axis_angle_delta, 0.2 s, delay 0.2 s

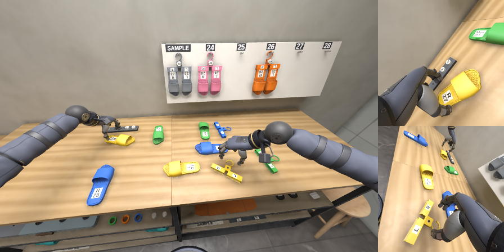R 462 -189 77, 0 0 -100, 53 85 0, 59, tips 15 9 124, 24 84 126, 6 84 125, -10 40 63, -21 40 57. L 653 412 63, 2 10 -99, -98 19 0, 68, tips 15 -5 124, 23 -89 126, 6 -88 125, -10 -40 66, -21 -39 60. Base. Head -1 40. Camera 135 -1 541, 77 -1 -64, -2 -100 0

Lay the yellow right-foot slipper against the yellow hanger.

right position: 0.0 0.0 0.0; rotation: -0.50 0.71 -0.50 0.1; gripper: 6.0; thumb: 0.0 0.0 0.0; index: 0.0 0.0 0.0; middle: 0.0 0.1 0.1; ring: 0.0 0.0 0.3; little: 0.1 0.0 0.1
left position: 0.0 0.1 -0.8; gripper: 6.9; thumb: 0.0 0.0 0.0; index: 0.0 0.0 0.0; middle: 0.0 0.0 0.0; ring: 0.0 0.0 -0.1; little: 0.0 0.0 0.0
base: 0.0 0.0 0.0
